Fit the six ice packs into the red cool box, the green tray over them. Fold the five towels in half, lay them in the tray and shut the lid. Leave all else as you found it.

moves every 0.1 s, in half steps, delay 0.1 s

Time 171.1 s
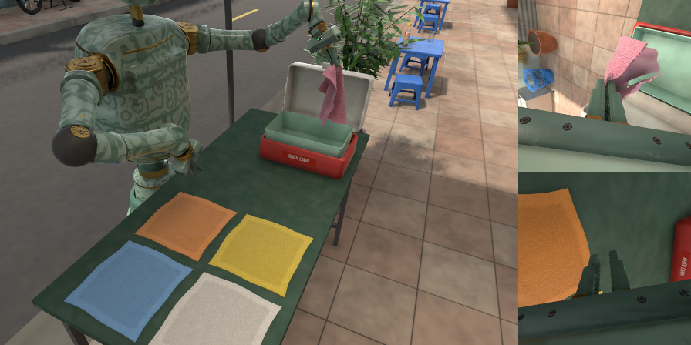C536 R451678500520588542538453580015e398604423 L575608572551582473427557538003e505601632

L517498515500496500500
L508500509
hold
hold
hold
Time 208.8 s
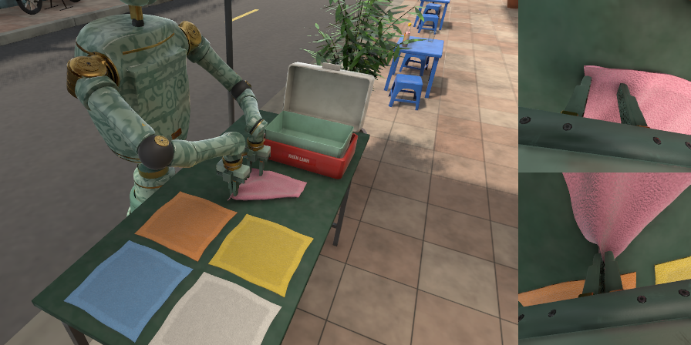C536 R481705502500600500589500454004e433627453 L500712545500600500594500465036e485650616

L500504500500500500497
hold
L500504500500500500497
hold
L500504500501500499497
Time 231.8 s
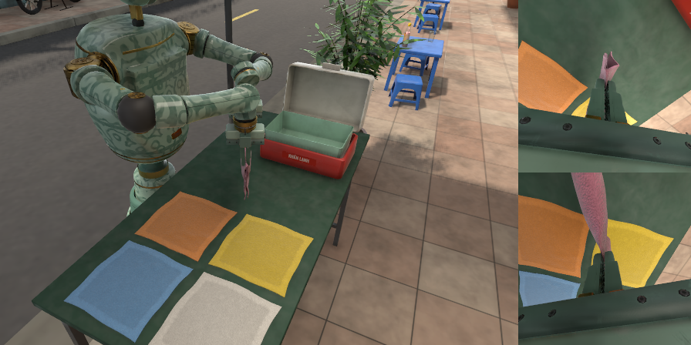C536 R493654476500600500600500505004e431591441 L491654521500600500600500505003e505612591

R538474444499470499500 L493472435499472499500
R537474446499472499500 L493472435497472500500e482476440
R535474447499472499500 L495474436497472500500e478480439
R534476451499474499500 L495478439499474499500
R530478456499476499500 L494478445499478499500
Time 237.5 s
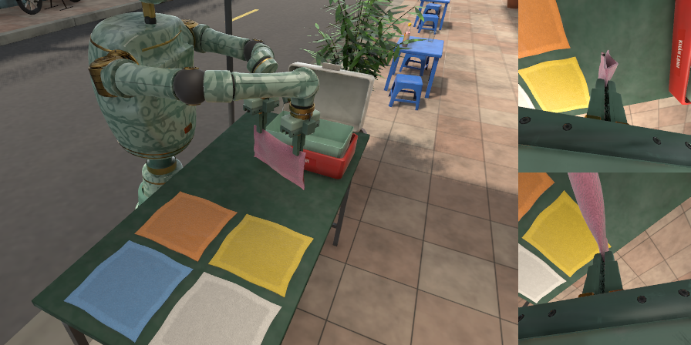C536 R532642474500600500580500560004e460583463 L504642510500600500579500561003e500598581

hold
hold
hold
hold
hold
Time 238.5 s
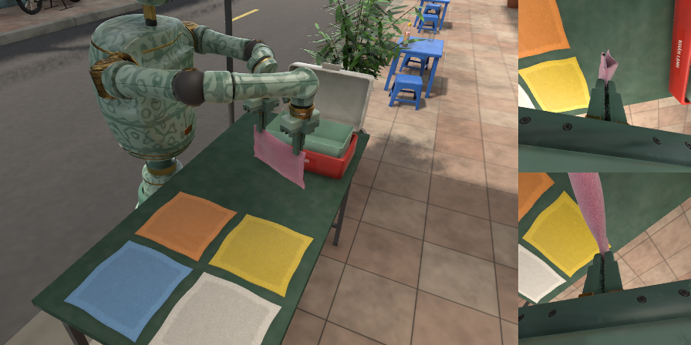C536 R531641474500600500580500560004e460584463 L504642510500600500579500561003e500598581

Re500514492 Le509510497
Re500514492 Le509510497
R497496500e502514493 Le509508497
Re502514493 Le509508497
Re502514493 Le509508497
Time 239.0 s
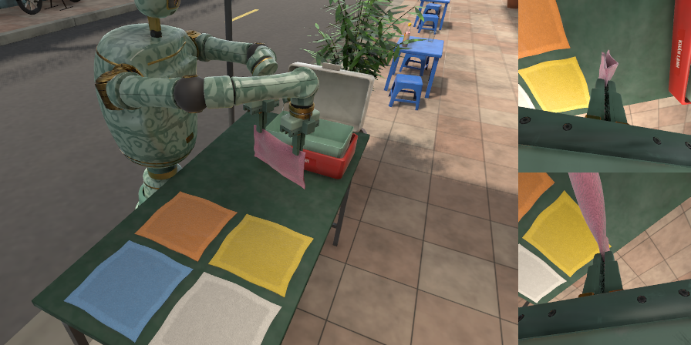C536 R531641474500600500580500560004e460588461 L504642510500600500579500561003e503601581

R499500501e503516494 Le509510497
Re503516494 L500500500e509510497
R499500501e503514497 Le507508499
Re503510497 L497500500
hold
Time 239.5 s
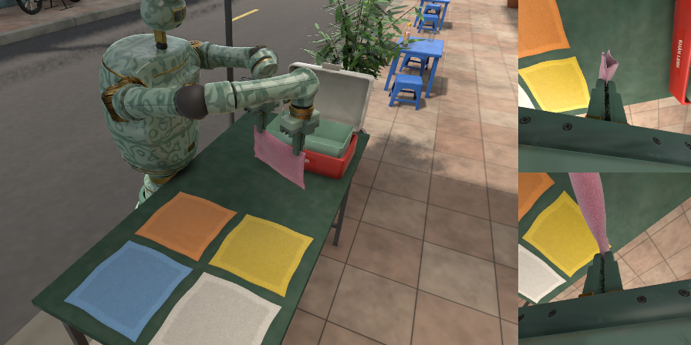C536 R532642474500600500580500560004e461592459 L505642510500600500579500561003e505603580

R497500500
hold
hold
hold
hold
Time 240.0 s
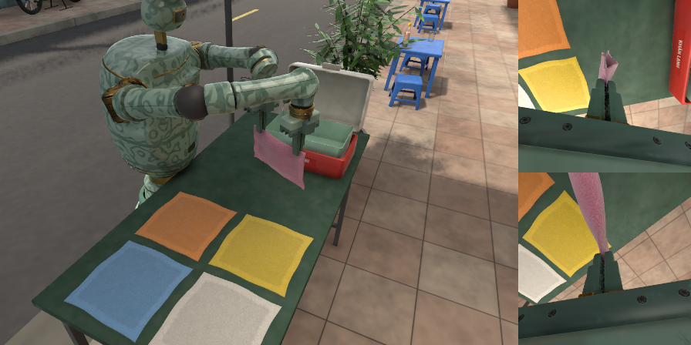C536 R531642474500600500580500560004e461592459 L504642510500600500579500561003e505603580

hold
hold
hold
hold
hold
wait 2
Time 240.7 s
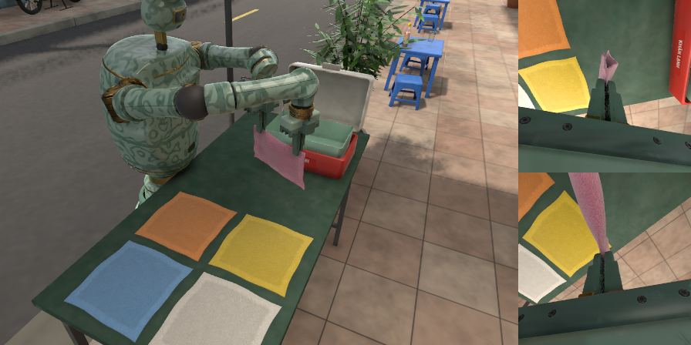C536 R531642474500600500580500560004e461592459 L504642510500600500579500561003e505604580

B500500501
B501504508
B502512522
B503520538
B503527552
R501498507 B504533562
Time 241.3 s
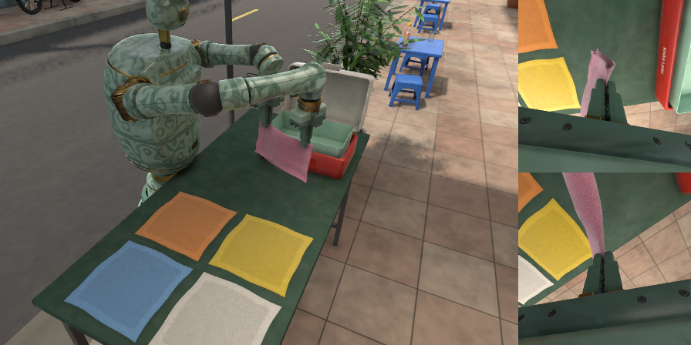C536 R541642490500600501575499566004e469592466 L511642523500600501574499567003e506603590

B504536568
B504537571
B504537570
B504534564
B504529555
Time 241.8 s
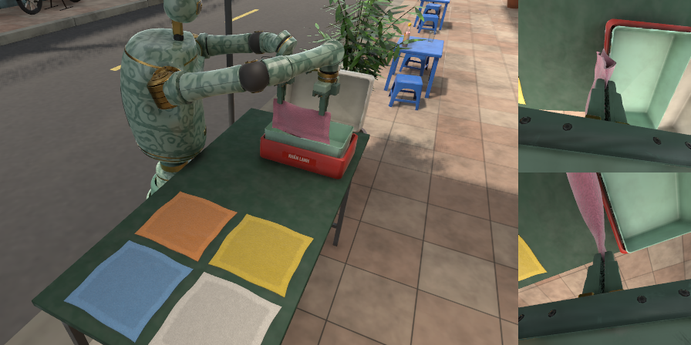C536 R562642546500600500556500583004e498592505 L525642571500600500555500583003e503604633

B503522543
B502514528
hold
hold
hold
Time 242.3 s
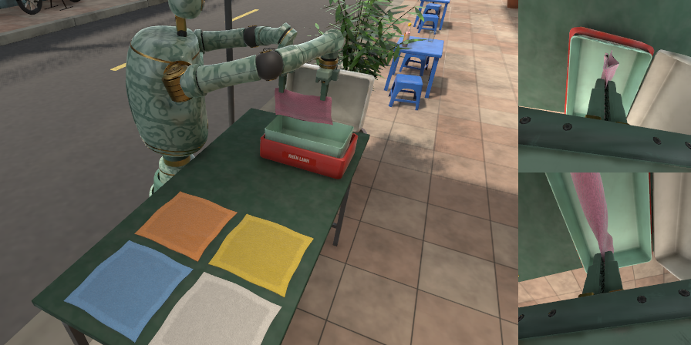C536 R567641572500600500546500589004e510592528 L527642593500600500545500589003e497604656

hold
hold
R499498501
hold
hold
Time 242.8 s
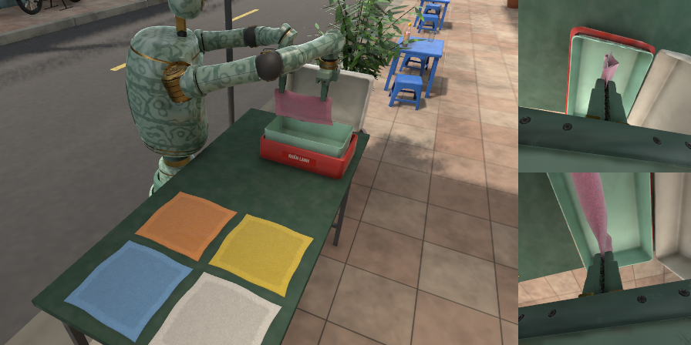C536 R567642571500600500546500589004e510592527 L527642592500600500546500589003e497604656

hold
hold
hold
hold
hold
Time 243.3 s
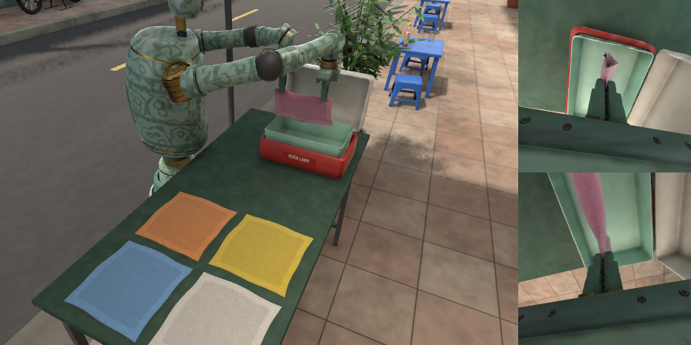C536 R567642571500600500546500589004e510592527 L527642592500600500546500589003e497604656

hold
hold
hold
hold
hold
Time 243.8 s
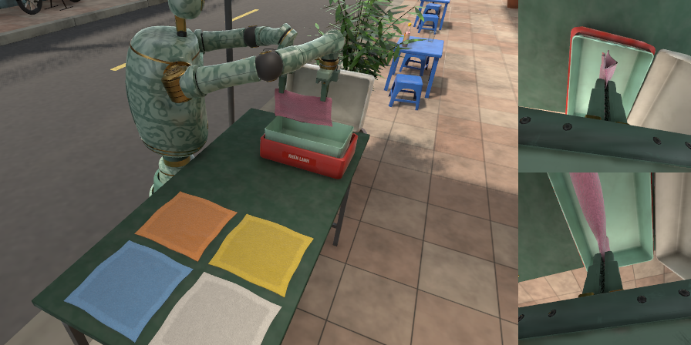C536 R567642571500600500546500589004e510592527 L527642592500600500546500589003e497604656

hold
hold
hold
hold
hold
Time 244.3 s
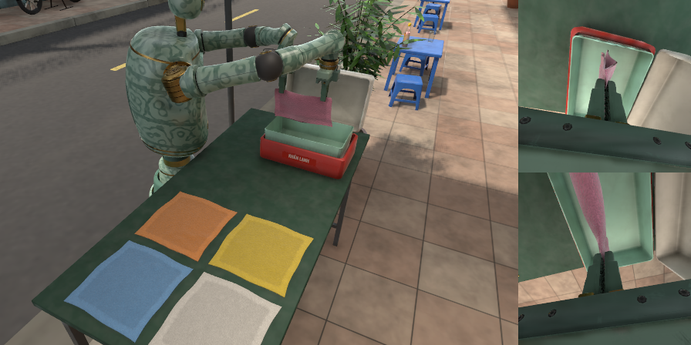C536 R567642571500600500546500589004e510592527 L527642592500600500546500589003e497604656

hold
R513508507507498496500 L513508507507498496500
R528518515514498492500 L528518515514498492500
R538524519519498491500 L536524518519498491500
R539526521519496491500 L539524521519498491500
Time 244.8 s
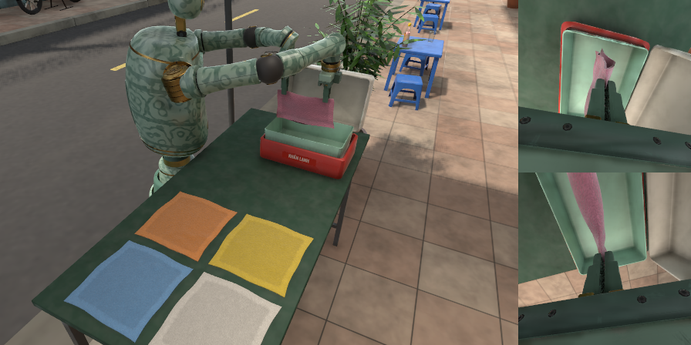C536 R571644573503600507545492589004e510595527 L531645594503600507545492589003e497604654

R535528522519496491500 L535528522519498491500
R530530523516498491500 L530532523516498491500
R526534525514498492500 L525534523514498492500
R522536526513498493500 L520536527511498495500
R518538527511500495500 L518538527509500495500
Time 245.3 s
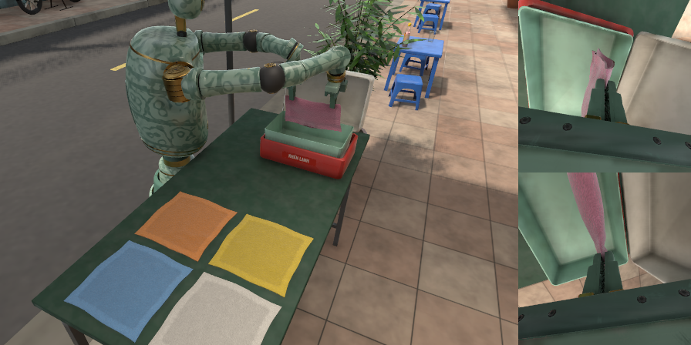C536 R579653579510597521542477588004e512603530 L540653600510597522542476587003e497607650

R515538527509500495500 L515540527509500495500
R512538527509500495500 L512540527509500495500
R511538526507500496500 L509540524507500496500e501534510
R508542517506500497500 L507540519
R503542509 L503542509
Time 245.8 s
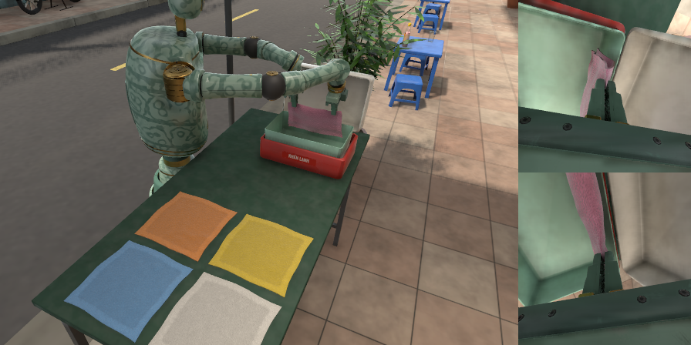C536 R583664586513595528541469586004e514611534 L543664607513595528541469586003e498614653

R496542490497500500500 L493542490497500500500
R489538474491500503500 L487540474494500503500
R483536467490500504500 L485536467490500504500
R483536467489500505500 L484536466489500505500
R483538467489500505500 L483536467489500505500
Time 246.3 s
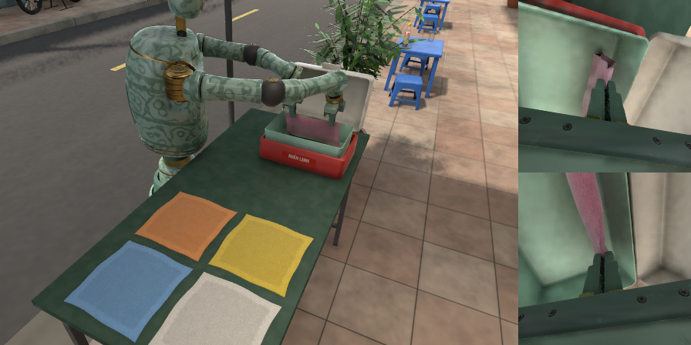C536 R581675581512597523541474587004e513616532 L541675602511597524541474587003e497622651

R484538468490500507500 L483536467490500504500
R483536467489500505500 L483536467490500504500
R484534466489500505500 L483536467489500505500
R483536467490500504500 L483536467489500505500
R484536468489500505500 L484536468489500505500
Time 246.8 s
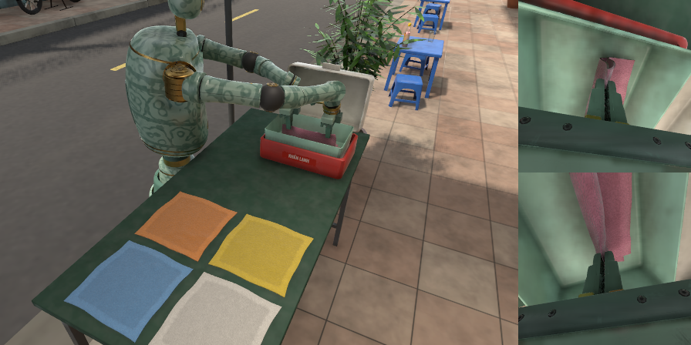C536 R577685572506599514542485589004e513619528 L537685593506599514543485589003e496629648

R485534470489500505500 L485532470489500505500
R488530473489500505500 L485530473487500504500
R486526477489500505500 L486526477489500503500
R489522480490500504500 L489524480490500504500
R491518484490500504500 L492520483491500505500
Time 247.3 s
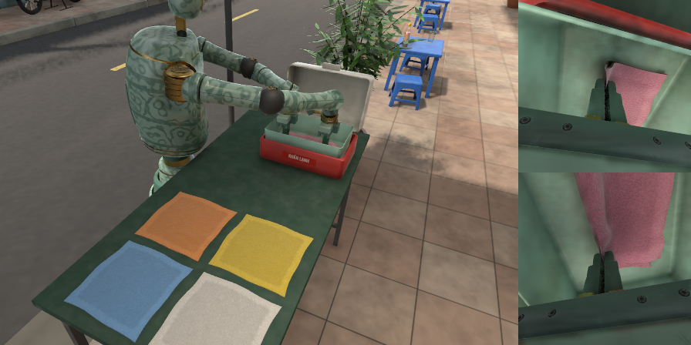C536 R574693565502600504543496590004e512622527 L533693586502600504543495590003e494636645

R493516487493500504500 L493514487493500504500
R496508493
L499502499497500500500
hold
hold
